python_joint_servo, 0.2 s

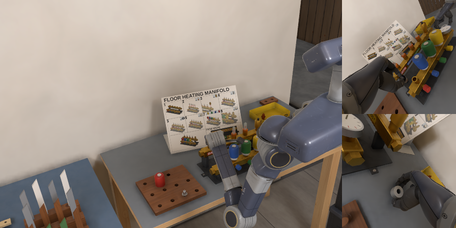R joints 71 70 -110 77 88 -31 -23, 518 -343 0, 0 0 -100, 90 43 0, 40, tips 14 19 124, 24 75 126, 6 74 125, -10 40 66, -22 39 60. L joints 60 24 -63 115 41 -74 -17, 476 140 148, 20 -14 -97, -80 55 -25, 2, tips 15 -34 124, 16 -58 126, 6 -45 63, -11 -43 56, -22 -42 51. Torso joints 634. Base. Camera -565 955 1129, 75 -42 -51, -53 -85 -7
right.servo_j([1.247, 1.220, -1.923, 1.346, 1.544, -0.548, -0.407])
right.gripper.move(0.040)
right.move_thumb(0.014, 0.019, 0.124)
right.move_index(0.024, 0.075, 0.126)
right.move_middle(0.006, 0.074, 0.125)
right.move_ring(-0.010, 0.040, 0.066)
right.move_little(-0.022, 0.039, 0.060)
left.servo_j([1.052, 0.413, -1.093, 2.009, 0.722, -1.298, -0.294])
left.gripper.move(0.002)
left.move_thumb(0.015, -0.034, 0.124)
left.move_index(0.016, -0.058, 0.126)
left.move_middle(0.006, -0.045, 0.063)
left.move_ring(-0.011, -0.043, 0.056)
left.move_little(-0.022, -0.042, 0.051)
torso.move(0.634)
base.move(0.000, 0.000, 0.000)

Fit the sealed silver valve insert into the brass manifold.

right.move_thumb(0.015, 0.019, 0.124)
right.move_little(-0.021, 0.039, 0.060)
left.servo_j([1.018, 0.356, -1.131, 1.997, 0.639, -1.247, -0.280])
left.gripper.move(0.000)
left.move_thumb(0.016, -0.043, 0.121)
left.move_index(0.017, -0.049, 0.123)
left.move_middle(0.006, -0.045, 0.062)
